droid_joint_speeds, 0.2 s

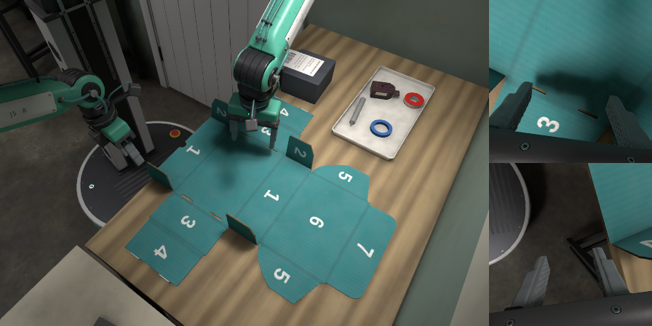R joints 52 41 -111 122 23 -65 7, 341 -123 811, 23 14 -96, 97 5 24, 50. L joints 72 28 -114 94 70 -59 17, 513 121 827, 0 -1 -100, -85 -53 1, 84. Torso joints 786. Base. Camera 923 -278 1502, -44 40 -81, 68 74 -1

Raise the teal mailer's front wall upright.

[0.11, 0.06, -0.13, -0.12, -0.04, 0.31, -0.47, 0.55, 0.00, -0.05, -0.06, -0.21, 0.09, 0.10, -0.89, 0.09, 0.001, 0.000, 0.000, 0.00]
